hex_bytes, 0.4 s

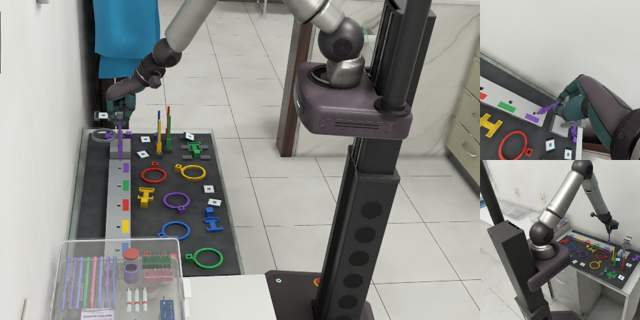R -252 830 1455, -5 100 0, -99 -5 -10, 0, tips 15 38 124, 16 56 125, 6 44 65, -10 41 58, -22 41 53. Base. Camera 1812, 5 54 84, 100 -9 0

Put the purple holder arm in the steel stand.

8077FF87A800800800FEF800800800800800800800800800800800800800800800800800800
